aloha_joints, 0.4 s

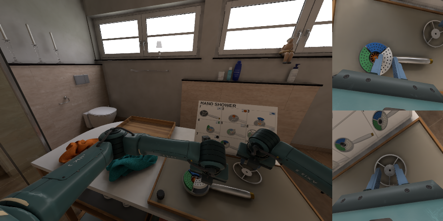R joints 66 36 -63 94 -134 93 68, 581 -218 68, 42 -16 -89, -36 -93 -1, 37. L joints 80 13 -84 106 -125 93 85, 455 -30 81, 44 -5 -90, -9 -100 1, 27. Torso joints 256. Base. Camera 118 28 481, 88 28 -38, 30 -95 0
[1.396, 0.228, -1.474, 1.846, -2.180, 1.623, 1.475, 0.25, 1.149, 0.636, -1.092, 1.633, -2.340, 1.627, 1.183, 0.34, 0.256, 0.000, 0.000, 0.000]

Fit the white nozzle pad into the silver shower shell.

[1.386, 0.224, -1.487, 1.845, -2.198, 1.616, 1.483, 0.22, 1.148, 0.636, -1.092, 1.633, -2.340, 1.627, 1.183, 0.34, 0.256, 0.000, 0.000, 0.000]
